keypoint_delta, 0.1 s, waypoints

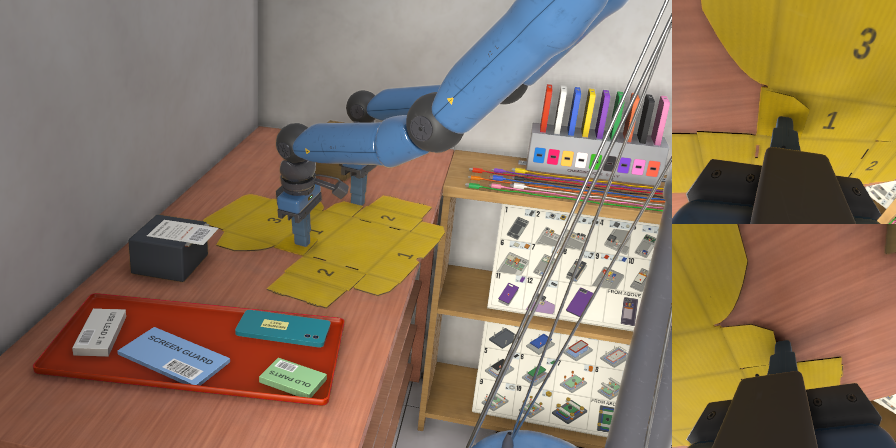R 82 710 1650, 0 100 1, 46 -1 89, 0. L -40 705 1419, 7 99 15, 45 -16 88, 0. Base. Camera 725, 2 43 90, 100 -4 0

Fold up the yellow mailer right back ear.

R502475505480492463484500470 L501506498504499508500501501 B500500500
